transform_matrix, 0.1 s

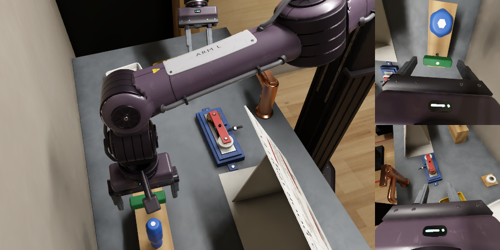R 405 -25 168, 12 74 -66, 99 -16 0, 45. L 628 376 143, 0 -1 -100, 100 0 0, 103. Base. Camera 612 704 774, -14 -61 -78, -97 24 -2
right matrix: 0.101 0.988 0.119 0.405 0.652 -0.156 0.742 -0.025 0.752 0.003 -0.659 0.168; gripper: 0.045
left matrix: 0.001 1.000 0.002 0.628 1.000 -0.001 -0.013 0.376 -0.013 0.002 -1.000 0.143; gripper: 0.103
base: 0.000 0.000 0.000

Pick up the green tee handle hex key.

right matrix: 0.101 0.988 0.119 0.405 0.652 -0.156 0.742 -0.025 0.751 0.003 -0.660 0.168
left matrix: 0.015 1.000 0.002 0.629 1.000 -0.015 -0.013 0.373 -0.013 0.002 -1.000 0.119; gripper: 0.092
base: 0.000 0.000 -0.001
